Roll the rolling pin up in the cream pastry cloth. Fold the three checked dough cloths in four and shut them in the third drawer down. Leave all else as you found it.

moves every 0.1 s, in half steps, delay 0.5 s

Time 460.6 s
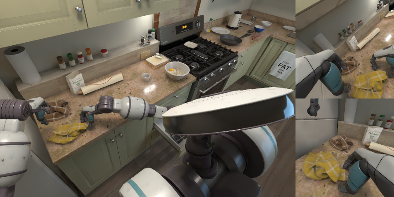C545 R405712402471591471429500571051t521522653i530594655m506594654e550698414 L370667378497600508538509408049t521477653i530408654m506407654e393667248

Rt500504500i500495500m500495500
Rt500504500i500495500m500495500
Rt500505500i500495500m500495500
Rt500505500i500495500m500495500
Rt500505500i500495500m500495500
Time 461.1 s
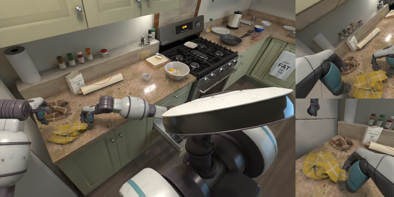C545 R405712402471591471429500571040t521527653i530587655m506587654e550698414 L370667378497600508538509408049t521477653i530408654m506407654e393667248

Rt500505500i500495500m500495500
Rt500505500i500494500m500495500
Rt500505500i500494500m500495500
Rt500505500i500494500m500495500
Rt500505500i500494500m500495500
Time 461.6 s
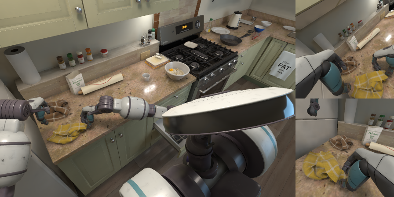C545 R405712402471591471429500571024t522534653i530579655m506578654e550698414 L370667378497600508538509408049t521477653i530408654m506407654e393667248

Rt500505500i500494500m500495500
Rt500505500i500494500m500495500
Rt500506500i500493499m500495500
Rt500506500i500494499m500495500
Rt500507500m500495500
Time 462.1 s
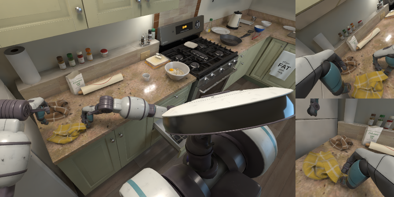C545 R405712402471591471429500571011t522540653i530571655m506572655e550698414 L370667378497600508538509408049t521477653i530408654m506407654e393667248

Rt500504499m500499500
Rt501518494i499486495m500495497
Rt503531488i498479491m500490495
Rt504536485i498476489m501489494
Ri496476489
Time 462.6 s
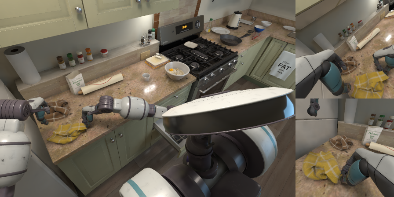C545 R405712402471591471429500571000t522545654i530565656m506564655e550698414 L370667378497600508538509408049t521477653i530408654m506407654e393667248

Rt505535485i492480491
Ri495477489m500489494
Rt506536484i497476489m500488494
hold
Rt507537483i497475488
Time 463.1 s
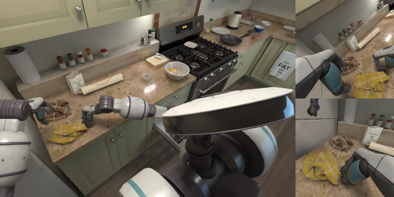C545 R405712402471591471429500571000t521548654i536561655m505562654e550698414 L370667378497600508538509408049t521477653i530408654m506407654e393667248

Rt507538483
hold
hold
hold
hold
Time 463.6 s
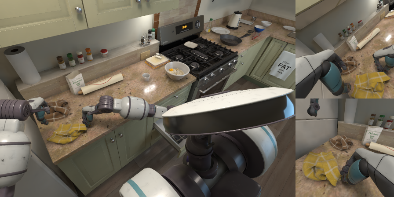C545 R405712402471591471429500571000t519548654i530563655m506562655e550698414 L370667378497600508538509408049t521477653i530408654m506407654e393667248

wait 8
R505496504
R509492508
R517484513
R521480516
R522474518e518484520
R518470515
R513464511502498496500
R511466507506498494500
R507464505506500494500
R506462506506500494500
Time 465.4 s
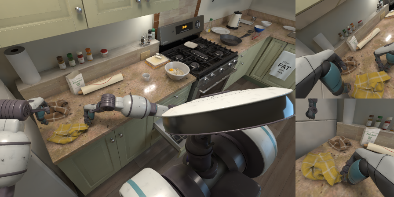C545 R409709405471591471430500571000t519548654i530563655m506562655e554696417 L370667378497600508538509408049t521477653i530408654m506407654e393667248

R505458504505500493500
R505456504505500493500
R504456502506500494500
R503454501506500494500
R501454502506500494500e480464514
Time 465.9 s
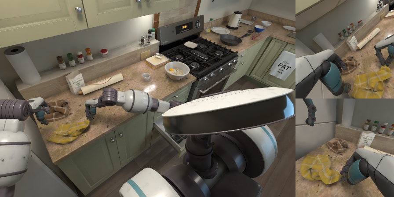C545 R412700407474593474429500571000t519548654i530563655m506562655e553691421 L370667378497600508538509408049t521477653i530408654m506407654e393667248

R500460500504500495500e482464513
R500468500504500495500e484474509
R500476500e487482505
R500488500501500497500
hold
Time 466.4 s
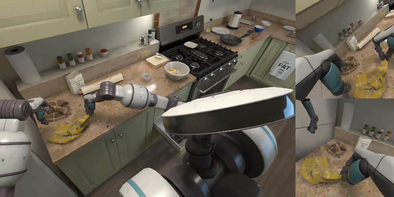C545 R413688408479596479429500571000t519548654i530563655m506562655e548683424 L370667378497600508538509408049t521477653i530408654m506407654e393667248

R500500500
hold
hold
R497492499 L502500499500502500500
R494484497503498501500 L503500498501504502500
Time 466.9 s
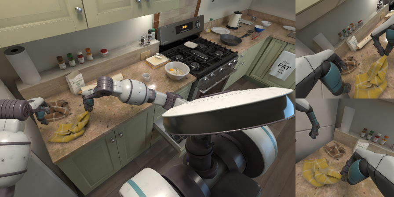C545 R413682408482597482429500571000t519548654i530563655m506562655e545679425 L370667378497600508538509408049t521477653i530408654m506407654e393667248

R491472496504496500500 L503500498503506501500
R490466494504496500500 L504500495503506501500
R487458493504496500500 L506500494503506501500
R487456493505496502500 L506500494504508502500
R488452495505494502500 L507500496505508502500
R492454498506494499500 L509500495504508500500
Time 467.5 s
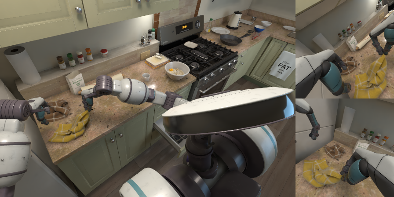C545 R413680408482597483429499570000t519548654i530563655m506562655e543677426 L371667378497600509536510407049t521477653i530408654m506407654e394667248

R493452499506496499500 L509500495504508500500
R493454499505496502500 L509500495503508501500
R493456499505494502500e489466509 L509502495504508502500
R494456501505494502500 L509500495505510502500
R498454504505496502500 L510500494504508500500
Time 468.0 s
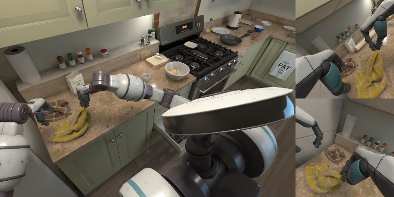C545 R410669407482597486426496567000t519548654i530563655m506562655e538670426 L373667377496599513530513405049t521477653i530408654m506407654e394667244

R499454503505496502500 L510500494504508500500
R500454504506494503500 L510502494504508500500
R501456506505494504500 L510502494505508502500
R505458509505494504500 L510502494507506501500
R508456509506494506500 L510504494507506501500
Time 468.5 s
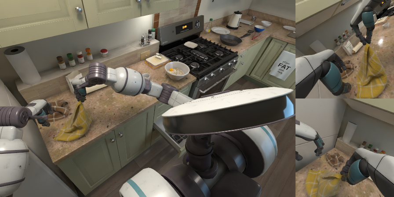C545 R408657407482598491423492563000t519549654i530563655m506562655e535662428 L375667375496599517522517404049t521477653i530408654m506407654e395668240

R509456511506494506500 L510504494504508500500
R510458513503494505500 L511504496504508500500
R512458516503494505500 L511502496505508502500
R515458519506494506500e518478515 L513506495505506502500
R517456518506494506500 L513506495506508499500
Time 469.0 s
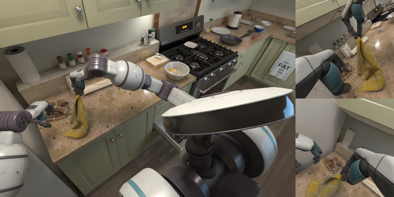C545 R408647409480598494421487559000t519549654i530563655m506562655e534657429 L378667374497598521516521404049t521477653i530408654m506407654e396668236

R519458517505494504500 L513506495506508499500
R517462518505494504500 L510506494505506502500
R515466519505494504500 L510506494504506500500e504496482
R513472515502496503500 L508504498
R510480510501498502500 L506502499503504501500
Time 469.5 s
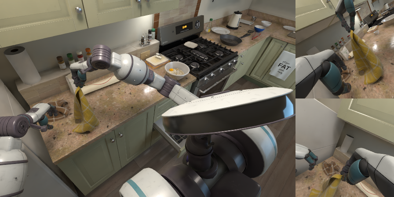C545 R411634413475597498418480554000t519549654i530563655m506562655e538651433 L381668373497596527509527404049t521477653i530408654m506407654e398669231

R506490506501498502500
hold
hold
hold
hold
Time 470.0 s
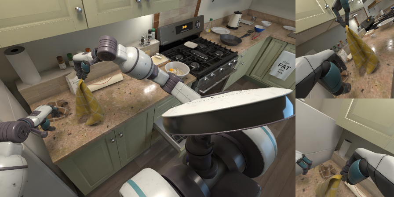C545 R415626417472596500416475549000t519549654i530563655m506562655e541649435 L383670372499595530504530405049t521477653i530408654m506407654e399669228

hold
hold
hold
hold
hold
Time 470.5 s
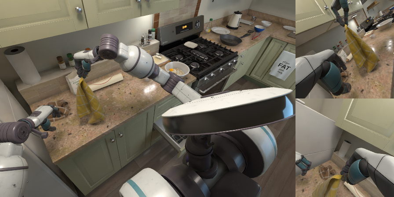C545 R416625418471596500416474548000t519549654i530563655m506562655e542649435 L384670372499595531503531405049t521477653i530408654m506407654e399669227

hold
hold
hold
hold
hold
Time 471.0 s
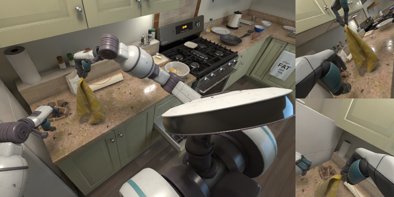C545 R416625418471596500416475548000t519549654i530563655m506562655e542649435 L384670372499595531503531405049t521477653i530408654m506407654e399669227

hold
hold
hold
hold
hold
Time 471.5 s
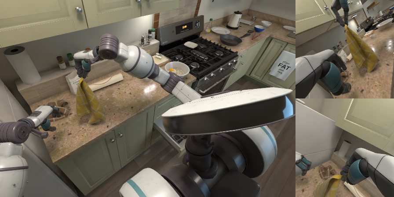C545 R416625418471596500416474548000t519549654i530563655m506562655e542649435 L384670372499595531503531405049t521477653i530408654m506407654e399669227

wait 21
R506496503 L505500504500498496500i500499500
R512494509 L510500510500496491500t500504500i500496500m500496500
R521490516 L517500518498492485500t500506500i500493500m500494500
R525488520 L522500522499490482500t500506500
R531486522 L526500526499488478500
R534484524 L530500529498488476500
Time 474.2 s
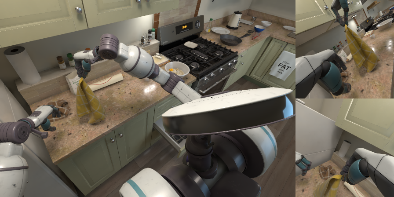C545 R416625418471596500416474548000t519549654i530563655m506562655e542649435 L384670372499595531503531405049t521477653i530408654m506407654e399669227

R535484526 L528500530498488476500
R534486527e532490512 L528500530498488476500
R534490527 L528502530500488475500
R535490526 L528502530500486475500
R535496526 L527502528498486476500
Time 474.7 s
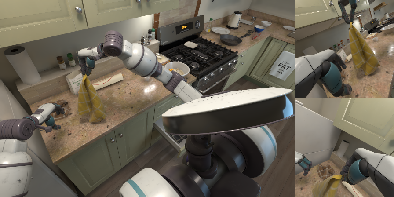C545 R422622422471596500416474548000t519549654i530563655m506562655e548648438 L390670377512594531516529406061t521483653i530401654m506401654e399673235

R535496526 L526500529500488475500
R535498526 L526502529504490475500
R535498526 L526506529506492474500
R535498526 L526506529506492474500
R535500526 L526506529506492474500
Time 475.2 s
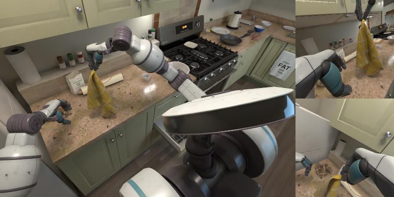C545 R431619429471596500416474548000t519549654i530563655m506562655e556647441 L398670385529590532533522408062t521483653i530401654m506401654e399678243

R536502528 L525510527506492474500
R536500528 L526510529506492474500
R535500526 L526510529506492474500
R535500526 L526512529506492474500
R535500526 L525514527506492474500
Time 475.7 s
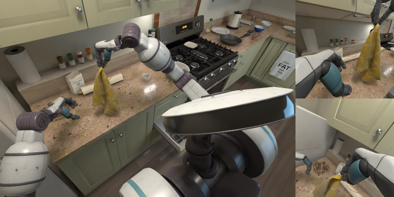C545 R440618436471596500416474548000t519549654i530563655m506562655e565649442 L405670393546580537545515412062t521483653i530401654m506401654e402685249

R535498526 L525516527507492475500
R533500525 L522514527507492475500
R529500523 L521514525504492479500
R524500518e527496503 L516510521505494484500
R516498512 L512508514503496489500
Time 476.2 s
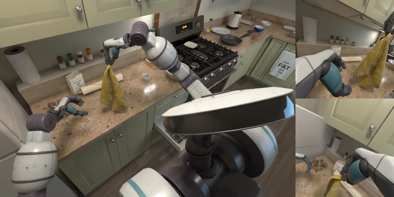C545 R449618442471596500416474548000t519549654i530563655m506562655e572650443 L412672400559567544553509416062t521483653i530401654m506401654e406692253

R508500507 L506506506501498493500
hold
hold
hold
hold
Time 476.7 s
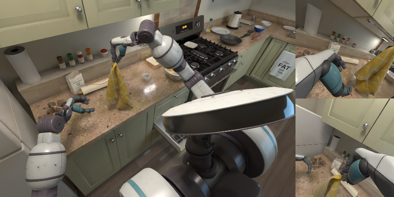C545 R457618449471596500416474548000t519549654i530563655m506562655e581650444 L418675407569551552560501420062t521483653i530401654m506401654e413701257

hold
hold
hold
hold
hold
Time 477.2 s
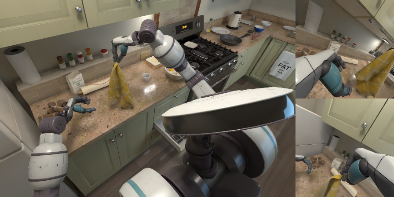C545 R458618449471596500416475548000t519549654i530563655m506562655e581650444 L419675408569550552560500420062t521483653i530401654m506401654e413702257

hold
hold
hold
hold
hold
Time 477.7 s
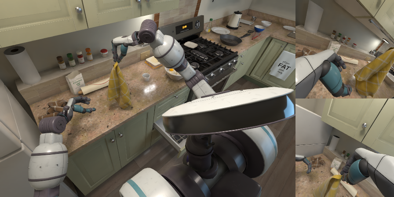C545 R458618449471596500416475548000t519549654i530563655m506562655e581650444 L419675408569550552560500420062t521483653i530401654m506401654e413702257

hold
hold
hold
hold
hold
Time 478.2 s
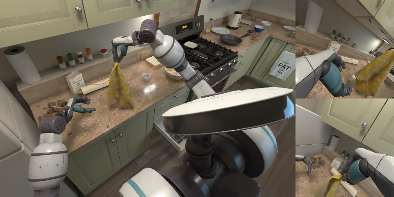C545 R458618449471596500416475548000t519549654i530563655m506562655e581650444 L419675408569550552560500420062t521483653i530401654m506401654e413702257

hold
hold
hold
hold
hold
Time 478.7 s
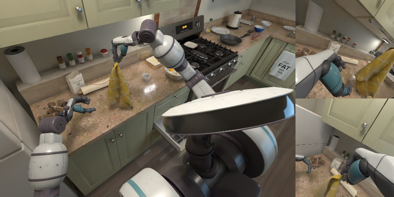C545 R458618449471596500416475548000t519549654i530563655m506562655e581650444 L419675408569550552560500420062t521483653i530401654m506401654e413702257

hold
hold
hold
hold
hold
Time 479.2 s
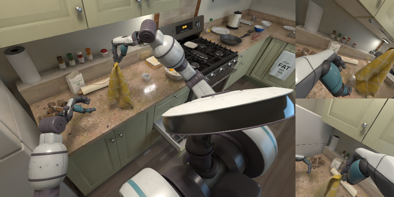C545 R458618449471596500416475548000t519549654i530563655m506562655e581650444 L419675408569550552560500420062t521483653i530401654m506401654e413702257

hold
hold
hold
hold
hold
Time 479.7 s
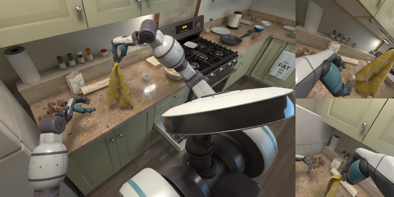C545 R458618449471596500416475548000t519549654i530563655m506562655e581650444 L419675408569550552560500420062t521483653i530401654m506401654e413702257

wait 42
R500494500 L502494496505498504500
R500488500 L504490495508494507500
R502480499 L507484492511492512500
R502476499 L510480490514490517500
R500472500 L512480489518486520500
R500470500 L515478489521484520500
R500468500 L516478491521486520500
R500468500 L516476491519486521500
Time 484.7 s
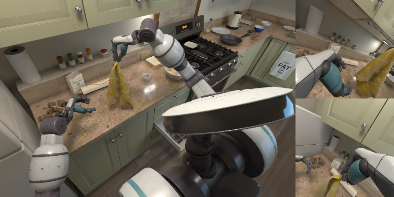C545 R458616449471596500416474548000t519549654i530563655m506562655e580649445 L419673407565551557563507422062t521483653i530401654m506401654e414703255

R500468500 L517480493519486521500
R500468500 L517480493521484520500
R500470500 L518482495521484520500
R500470500 L519482494522486522500
R500470500 L519482496520486523500
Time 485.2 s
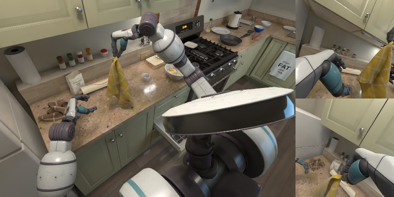C545 R458609449471596500416475548000t519549654i530563655m506562655e578645445 L421668405549551571568529432062t521483653i530401654m506401654e419708251

R500470500 L519484496519484521500
R501470502 L520484498521484520500
R501470502 L520486498521484520500
R500472500 L520488498520486523500
R499472498 L520488498520486523500
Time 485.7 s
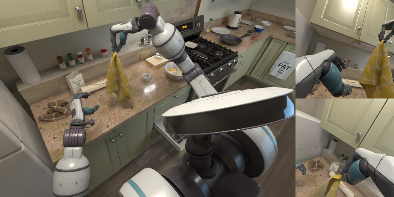C545 R458601449471596500416475548000t519549654i530563655m506562655e575639446 L425662404527543586567556451062t521483653i530401654m506401654e435721252

R499472498 L518488499522484522500
R500474500 L519490501521484520500
R501472502 L520490503521486520500
R501472502 L520492503521486520500
R500474500 L521492504522486522500
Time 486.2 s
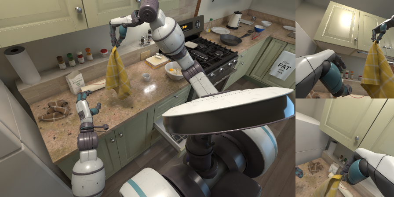C545 R458594449471596500416475548000t519549654i530563655m506562655e573634446 L429658404509532594560574469062t521483653i530401654m506401654e451731256

R500474500 L524494505520484523500
R500472500 L525492507519484521500
R500474500 L526494509521486520500
R500474500 L527494512522486522500
R500474500 L527494512520486523500
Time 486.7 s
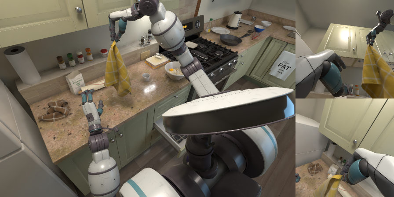C545 R458586449471596500416475548000t519549654i530563655m506562655e570628446 L434654404490512599545589494062t521483653i530401654m506401654e477741264

R500474500 L528494514519486521500
R500476500 L528494514521486520500e558496541
R500476500 L530494517521486520500e542496538
R500476500 L529494518520486523500e527494535
R498476501 L530494520520486523500e516494532
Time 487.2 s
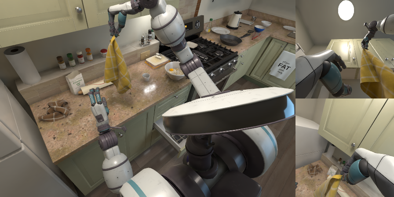C545 R458579449471596500416475548000t519549654i530563655m506562655e567623445 L440651406476491597525595516062t521483653i530401654m506401654e500744274

R500476500 L531496519519486521500e503494530
R499478498 L531498519519486521500e492496527
R499476498 L532496521519488521500e481496527
R500476500 L530496520519488521500e471494526
R500482500 L527498519517490518500e466496521
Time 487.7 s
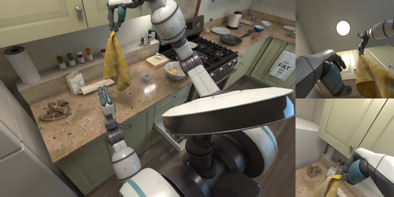C545 R458573449471596500416475548000t519549654i530563655m506562655e565618445 L448648410468468589503594535062t521483653i530401654m506401654e511743284

R500488500 L521498516512492514500e468496516
R500490500 L514500513508494509500e474498510
L506498506504496507500
R500498500
hold
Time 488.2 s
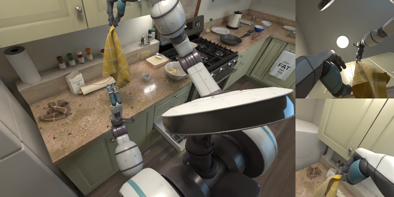C545 R458567449471596500416475548000t519549654i530563655m506562655e563614444 L456647414465447577481585550062t521483653i530401654m506401654e507741291

L502500499
hold
hold
hold
hold
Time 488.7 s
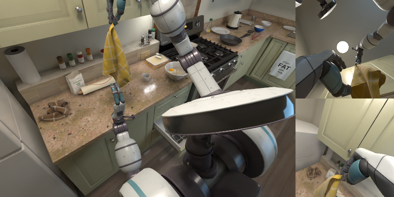C545 R458566449471596500416475548000t519549654i530563655m506562655e563613444 L457646416466443574475582552062t521483653i530401654m506401654e504741292

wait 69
L501498506
L502494512e486498508
L506490519e479496512
L507488524e477496516
L504486528e471494518
L505486529e464492518
L503482530e459490521
